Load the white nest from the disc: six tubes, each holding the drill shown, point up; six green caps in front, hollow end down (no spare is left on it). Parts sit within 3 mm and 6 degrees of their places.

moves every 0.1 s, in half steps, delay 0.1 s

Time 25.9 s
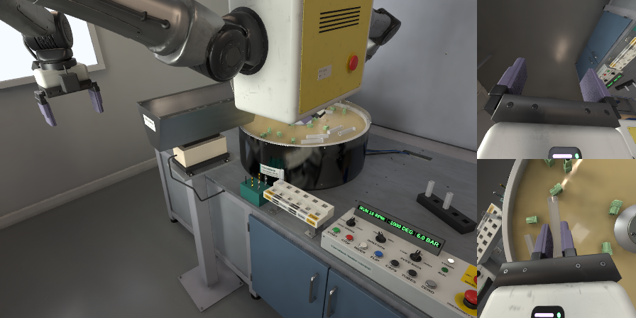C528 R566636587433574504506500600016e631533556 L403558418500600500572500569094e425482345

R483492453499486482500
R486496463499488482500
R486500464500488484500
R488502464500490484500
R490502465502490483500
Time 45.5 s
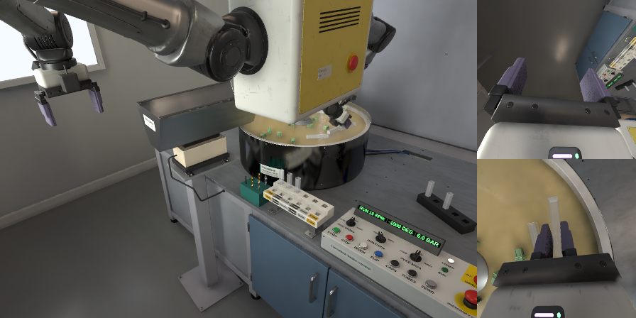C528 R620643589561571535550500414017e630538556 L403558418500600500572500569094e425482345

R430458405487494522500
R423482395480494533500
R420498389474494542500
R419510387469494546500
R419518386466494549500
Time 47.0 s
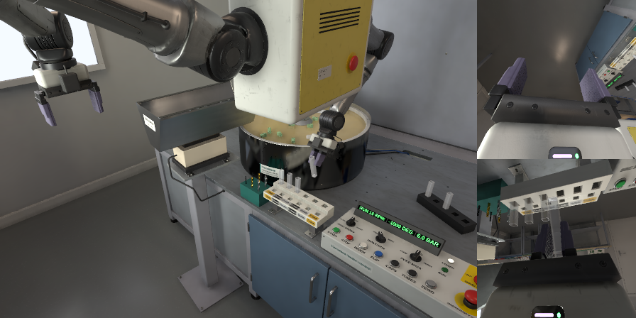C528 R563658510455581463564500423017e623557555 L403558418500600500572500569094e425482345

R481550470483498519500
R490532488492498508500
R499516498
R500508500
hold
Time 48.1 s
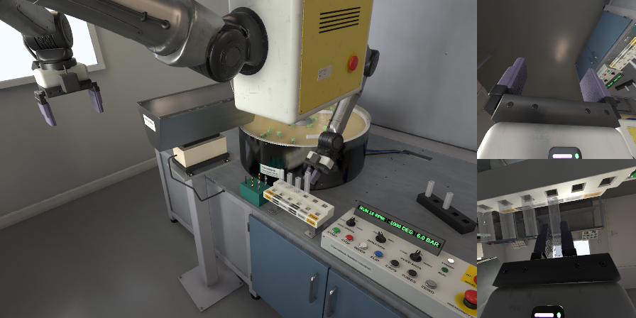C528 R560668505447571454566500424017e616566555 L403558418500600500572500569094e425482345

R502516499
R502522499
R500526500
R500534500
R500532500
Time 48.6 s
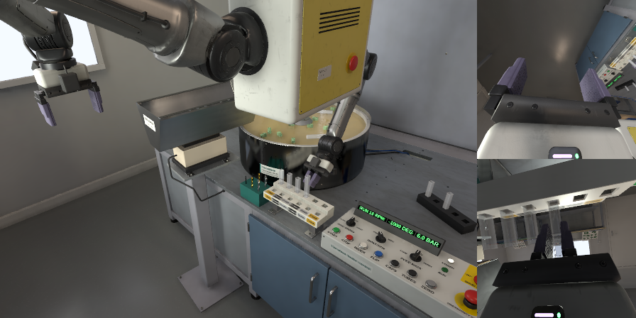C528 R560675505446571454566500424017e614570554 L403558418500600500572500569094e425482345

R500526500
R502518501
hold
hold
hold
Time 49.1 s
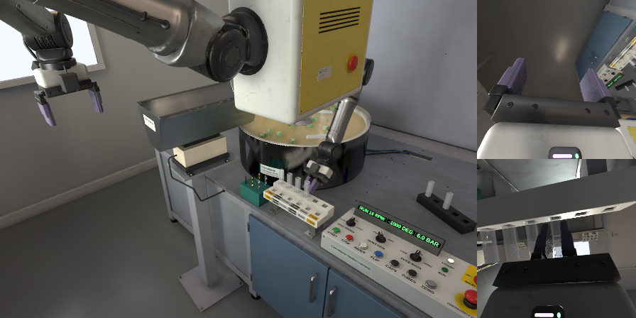C528 R560679505446571454565500424017e612573552 L402558418500600500572500569094e425482345

R500500500500500500510
hold
hold
hold
hold
hold
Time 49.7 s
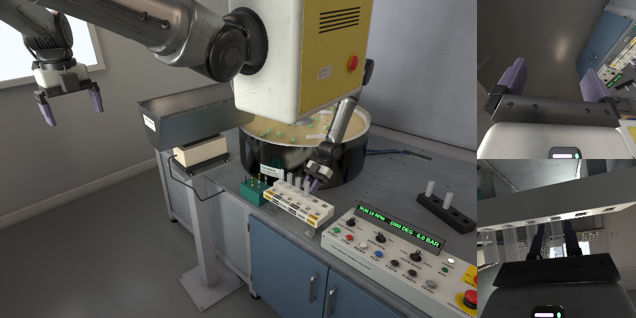C528 R560679505446571454565500424027e612573552 L403558418500600500572500569094e426482345

hold
hold
R511478509
R523456523
R538430548503508497500
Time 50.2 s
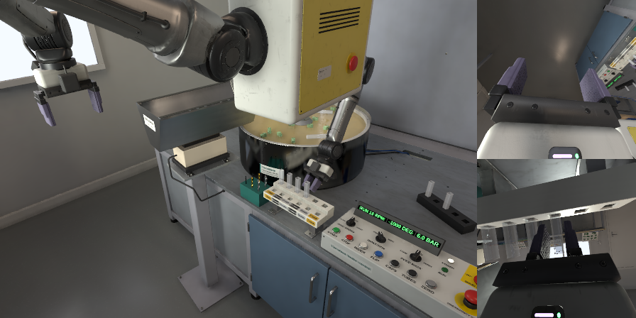C528 R562674507446571454565500424027e614569554 L402557418500600500572500569094e425482345

R543418565505514495500
R547414580504520493500
R546422593504524493500
R550430600504526493500
R553438604506528492500
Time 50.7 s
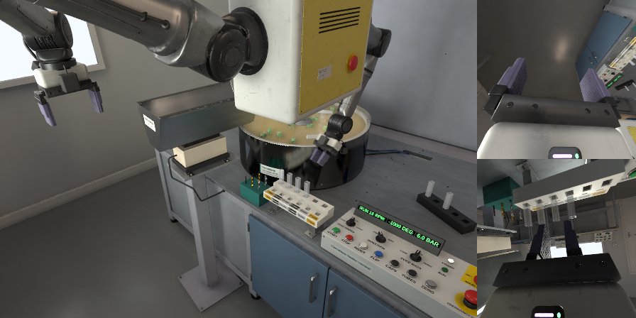C528 R574654528444576467551500414027e628543557 L403558418500600500572500569094e425482345

R555448609506528490500
R556456611503530489500
R555466616503530489500
R557474617503532489500
R558484621503534487500
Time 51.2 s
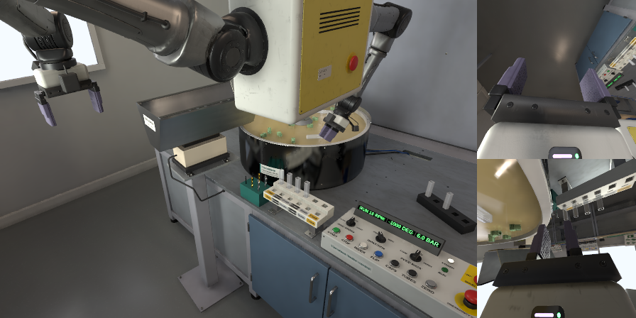C528 R588643557445582485527500404027e638529551 L403558418500600500572500569094e425482345

R556490619503534487500
R547500603503530487500
R536510585501528489500
R519516555502520491500
R506518529501512496500
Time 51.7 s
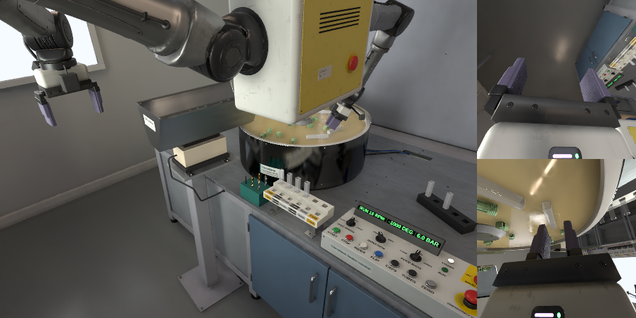C528 R598644582452588499502500400027e637529552 L403558418500600500572500569094e425482345

R501512510
R501506502
R500502500
hold
hold
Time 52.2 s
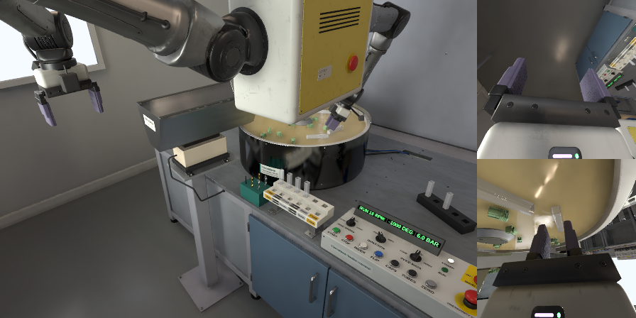C528 R599645583452588500499500400027e635530553 L402558418500600500572500569094e425482345

hold
R493516498499502498500
R485532498
R481540497
R483538498
R489530499
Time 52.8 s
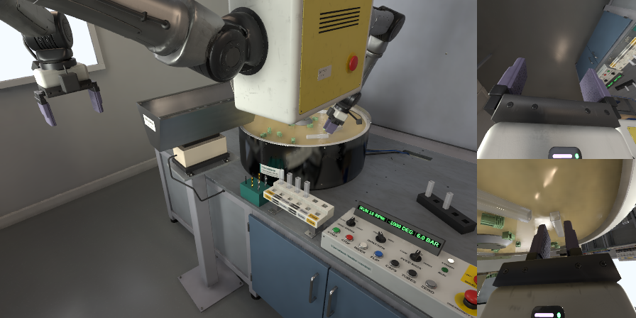C528 R596652583453588500498500400027e631536556 L402558418500600500572500569094e425482345

R492522500
hold
R498504501
hold
R500500500500500500484
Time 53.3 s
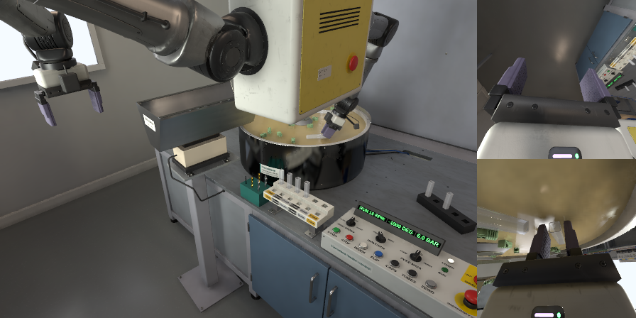C528 R594656583453588501498500400027e629538557 L403558418500600500572500569094e425482345

hold
R500500500
hold
hold
hold
hold
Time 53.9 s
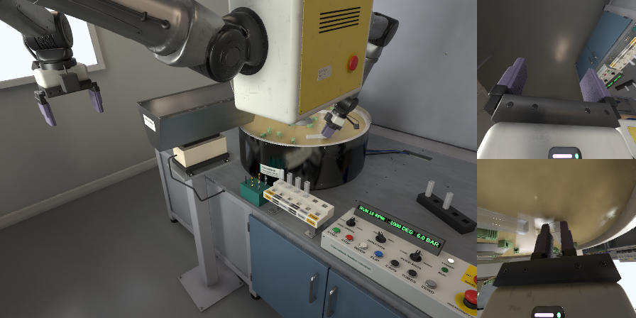C528 R594656583453588501498500400016e629538557 L403558418500600500572500569094e425482345

R500500500500500500494
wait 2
R499474498
R498446494500504500500
R493422475500524500500
R485418454500542500500
R485440454499538498500
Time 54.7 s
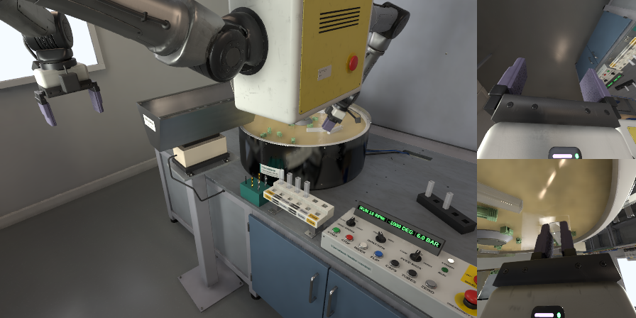C528 R592640576455589510479500402016e639527550 L403558418500600500572500569094e425482345

R490470472499526498500
R492488486499516498500
R494492485499514496500
R496494487499512496500
R497496488497512497500
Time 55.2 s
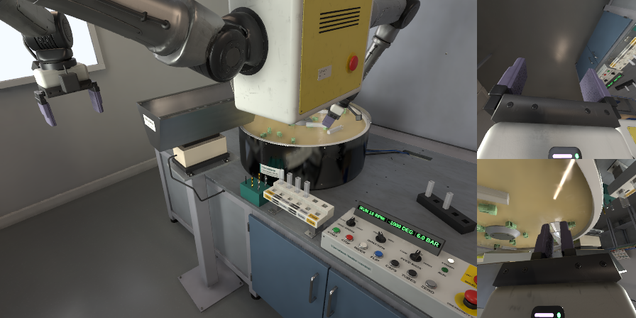C528 R591637572459590515467500406016e639521549 L402558418500600500572500569094e425482345

R495496489497510497500e484486517 Le500500500
R497496488498510494500e482488517
R496496485498512494500e485488514
R493496475495518491500
R491496467492526488500
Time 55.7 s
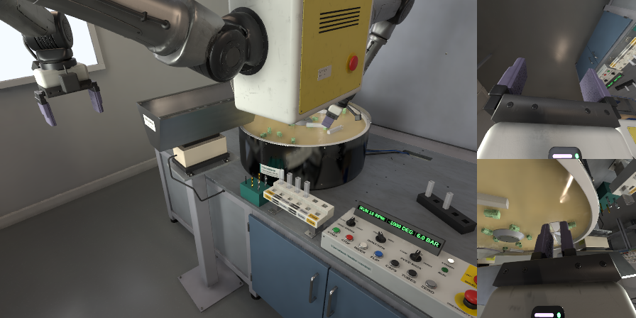C528 R590636568465592518456500410016e636518553 L403557418500600500572500569094e425481345

R491498461490530486500
R490498455487534483500
R485498438479548477500
R481502416471562471500
R478508398460570469500
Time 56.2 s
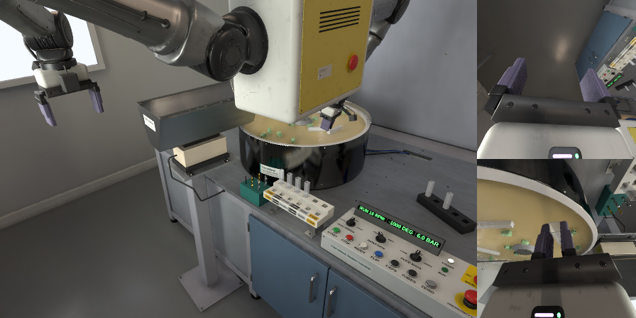C528 R587636554489599512425500434016e634520554 L403558418500600500572500569094e425481345

R474512389453574472500
R470516390448576477500
R467520389444576484500
R466526391440574494500
R463530396440574500500
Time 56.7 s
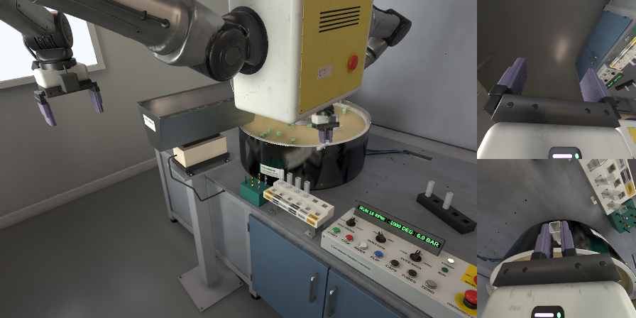C528 R579640525501594466400499495016e637540549 L402558418500600500572500569094e425481345

R462536400440574508500
R461540405442574516500
R462544415446570521500
R465550427453566525500e526580420
R470554444462558527500
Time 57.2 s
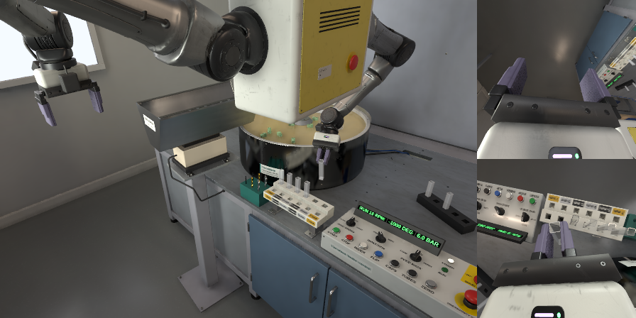C528 R569651502458565436417500555016e641558537 L402558418500600500572500569094e425482345

R480556456470552527500
R485546475481536520500
R492534486490518509500
R496518499
R501508502
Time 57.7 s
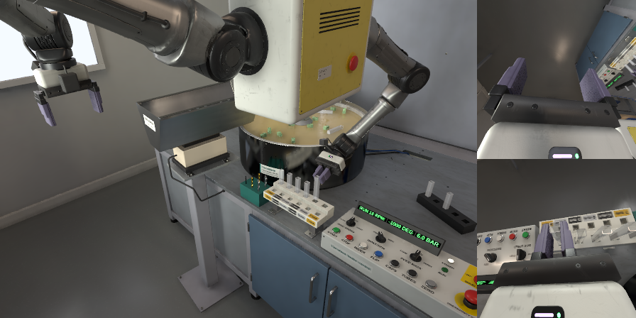C528 R566661496433547442435500576016e643572518 L402557418500600500572500569094e426482345

hold
hold
hold
hold
R499504498
R498508499
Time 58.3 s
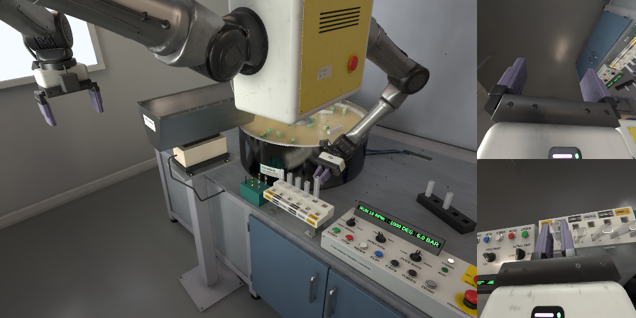C528 R566661496434547442434500575016e643572518 L403558418500600500572500569094e425482345

R498514499
R500516500
R502522499500502500500
R500526500
R500532500
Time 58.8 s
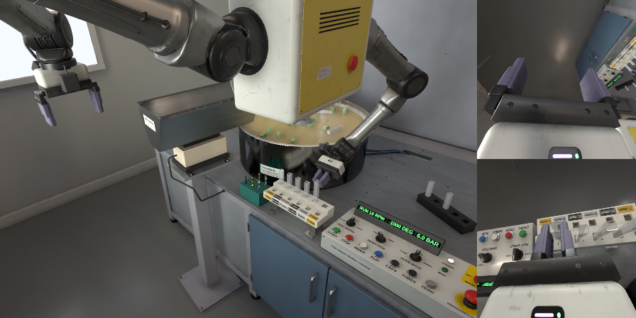C528 R566666495433547443435500576016e642576515 L403558418500600500572500569094e425482345

R500532500
R500524500
R500514500
hold
hold
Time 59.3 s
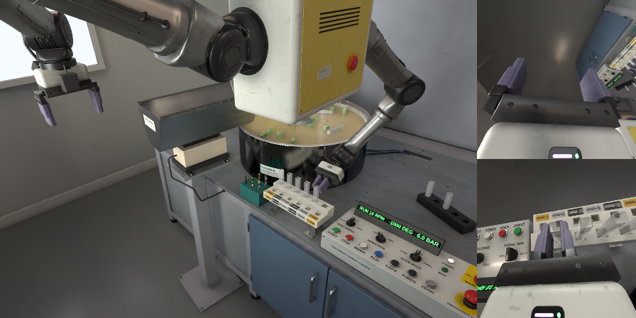C528 R566671495433547443435500576016e639580513 L403558418500600500572500569094e425482345

hold
R500500500500500500510
hold
hold
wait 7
R514482513
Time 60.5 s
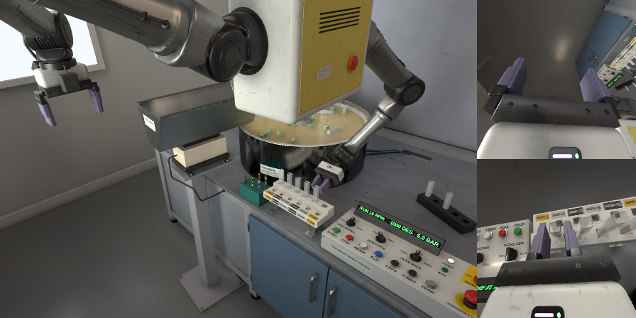C528 R566671495433547443435500576026e639580513 L403558418500600500572500569094e425482345

R531462531502496499500
R551446558510472491503
R559438579520444484500
R563438599528424482500
R568444604534416480500
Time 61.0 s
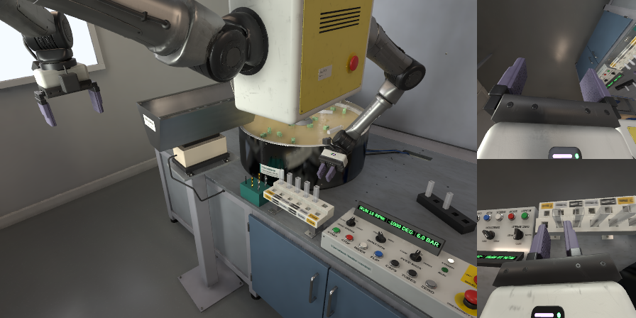C528 R576660508453557433418499557026e641562534 L402558418500600500572500569094e426482345

R569454606537414486503
R565460615539414491500
R563466617539414498500
R562470618540412501500
R560476618540412510500
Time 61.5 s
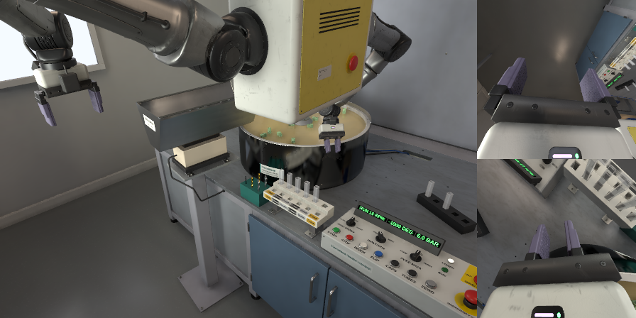C528 R593649537508582443401499484029e636545548 L402558418500600500572500569094e425482345

R556480621537412515500
R554482620533412520500
R549484619530414525500
R546488614525416530500
R542490607522418533500
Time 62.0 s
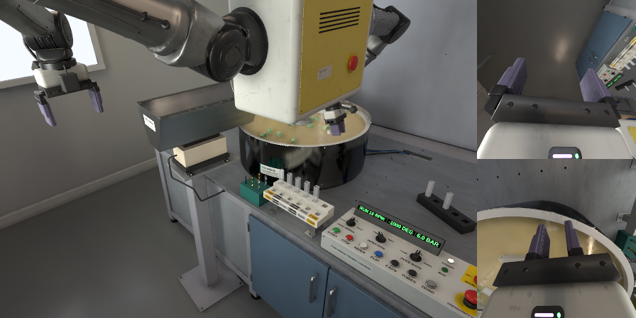C528 R607644571518598488447499415029e635529553 L403558418500600500572500569094e425482345

R534494592515426531500
R530496577509438526500
R523498562506448523500
R519498555504454522500
R518500549501456520500
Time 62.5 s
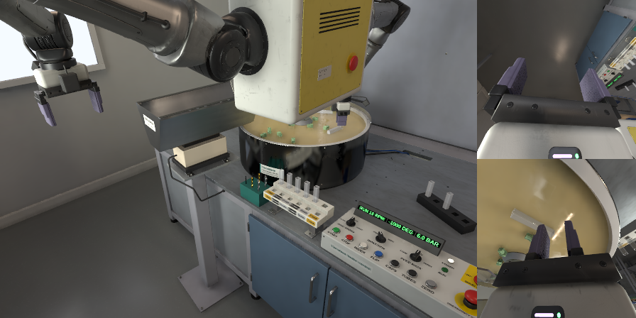C528 R614643589499600500495500400029e635526554 L403558418500600500572500569094e425482345

R517502545499456519500
R517504545497452519500
R517504547494448522500
R517508545492446523500
R514512537491450521500
